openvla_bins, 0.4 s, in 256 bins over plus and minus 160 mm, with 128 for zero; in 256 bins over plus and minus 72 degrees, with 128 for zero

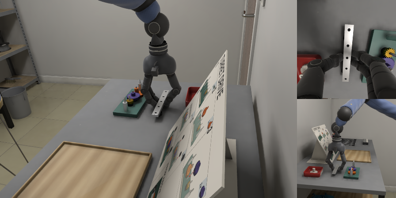R 47 6 886, 8 88 47, -96 -6 29, 17, tips 0 -19 176, 15 21 178, -15 21 177. Base. Camera 1282, -8 -87 -48

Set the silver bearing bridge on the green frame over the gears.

110 89 113 128 129 128 4 128 128 128 128 128 128 128 128 128 128 128 128
